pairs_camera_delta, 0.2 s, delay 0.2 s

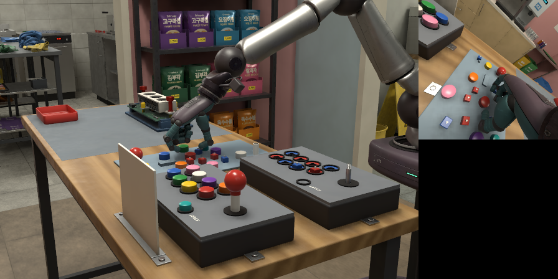R -48 30 1153, 1 96 28, -93 11 -35, 29, tips 16 17 107, 16 78 107, 7 43 74, -10 40 66, -21 39 60. Camera 363, -1 -96 -28

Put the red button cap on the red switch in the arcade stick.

position x=+1 y=+15 z=+5 grip=-8 thumb thumb_x=+1 thumb_y=+5 thumb_z=+0 index index_x=+1 index_y=-8 index_z=+0 middle middle_x=+0 middle_y=+0 middle_z=-1 ring ring_x=+0 ring_y=+0 ring_z=+0 little little_x=+0 little_y=+0 little_z=+0
